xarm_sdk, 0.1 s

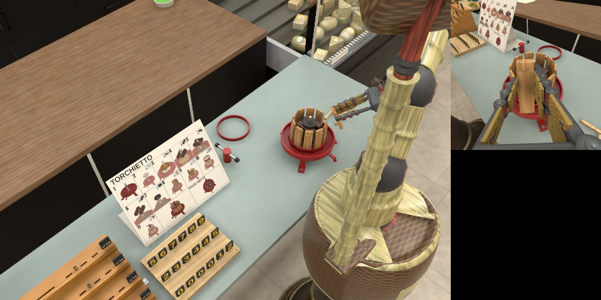R 389 -314 227, 55 68 -48, 78 -63 0, 31. Base. Camera -272 726 1415, 52 -38 -76, -64 -77 -5
arm.set_servo_cartesian([389.0, -314.2, 227.0, 179.7, -61.3, 51.1])
arm.set_gripper_position(199)
base.move(0.0, 0.0, 0.0)

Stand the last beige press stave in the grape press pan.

arm.set_servo_cartesian([400.7, -331.0, 204.6, 179.7, -73.1, 54.8])
arm.set_gripper_position(135)
base.move(0.1, 0.0, 0.0)
